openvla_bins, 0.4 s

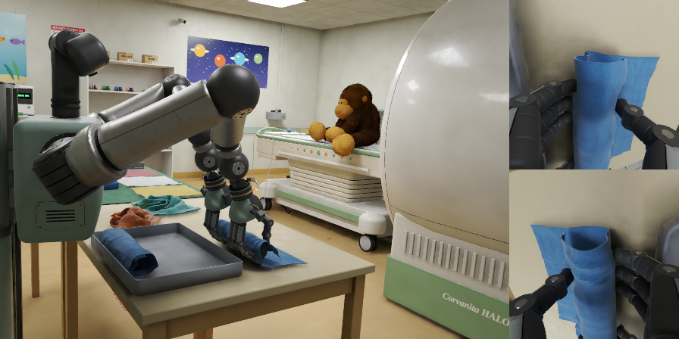R 3 203 1200, 24 92 33, -81 37 -45, 48, tips 0 -33 145, 23 31 146, 0 33 147, -23 33 146. L -75 184 1319, 23 92 32, 81 -36 45, 49, tips 0 34 145, 23 -27 146, 0 -33 147, -23 -33 147. Base. Camera 1233, 5 -99 -15

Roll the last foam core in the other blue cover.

128 136 130 113 124 151 68 128 128 128 128 128 128 128 128 128 128 128 128 128 135 129 113 124 151 70 128 128 128 128 128 128 128 128 128 128 128 128 128 128 128
